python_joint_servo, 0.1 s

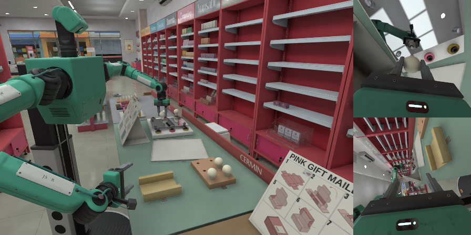R joints 58 86 -101 105 3 56 -46, 412 -350 183, 22 96 -16, 1 -16 -99, 74. L joints 99 92 -120 115 80 -70 100, 404 520 150, 1 -1 -100, 96 -26 1, 44. Torso joints 753. Base. Camera 646 -1005 618, -8 95 -30, 100 8 -2
right.servo_j([1.008, 1.503, -1.770, 1.825, 0.057, 0.981, -0.809])
right.gripper.move(0.074)
left.servo_j([1.729, 1.603, -2.102, 2.007, 1.405, -1.224, 1.738])
left.gripper.move(0.044)
torso.move(0.753)
base.move(0.000, 0.000, 0.000)

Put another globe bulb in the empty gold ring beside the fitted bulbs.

left.servo_j([1.714, 1.705, -2.071, 1.963, 1.413, -1.237, 1.759])
left.gripper.move(0.039)
